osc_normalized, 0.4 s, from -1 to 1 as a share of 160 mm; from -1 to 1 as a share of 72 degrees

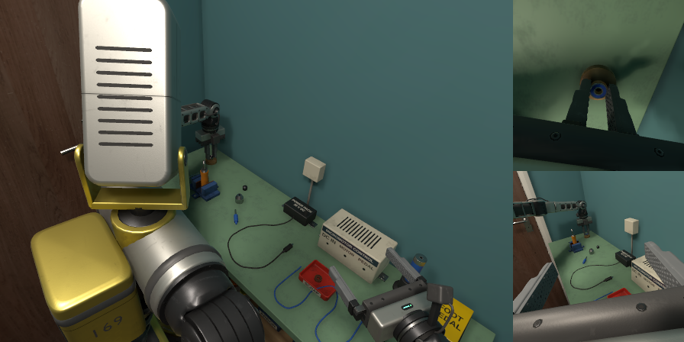R 335 -255 299, 34 94 -7, 94 -33 10, 110. L 499 552 33, 0 0 -100, 100 4 0, 21. Base. Camera -71 -407 766, 53 61 -59, 79 -62 6

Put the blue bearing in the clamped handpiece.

[0.000, 0.000, 0.000, 0.000, 0.000, 0.000, -1.00, -0.010, -0.006, 0.157, 0.027, -0.040, 0.055, 0.99, 0.000, 0.000, 0.000]
